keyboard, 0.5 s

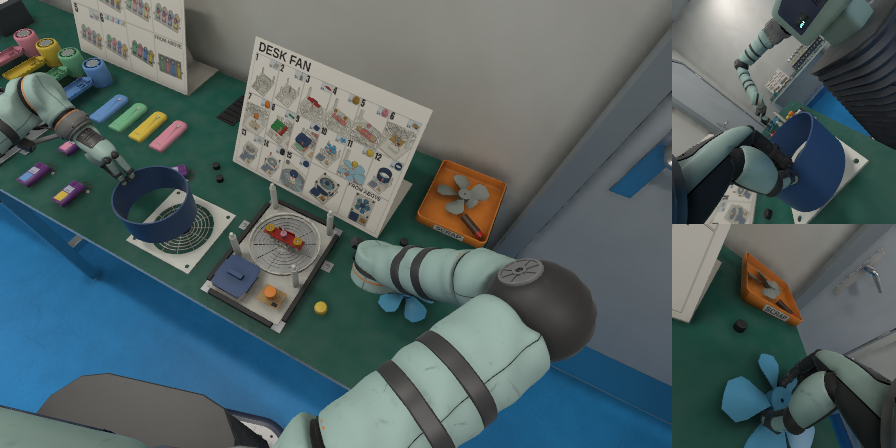R 178 720 319, 0 100 0, 94 0 33, 22, tips 13 15 105, 13 63 105, 6 37 62. L -412 625 504, 25 96 -13, -85 28 45, 0, tips 13 -33 104, 18 -41 105, 3 -43 105. Base. Camera 738, 4 84 55, 100 -4 0

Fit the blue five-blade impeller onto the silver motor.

R> x10 thumb 0 6 0 index 0 -6 0 L> thumb -1 0 0 middle 0 -1 1
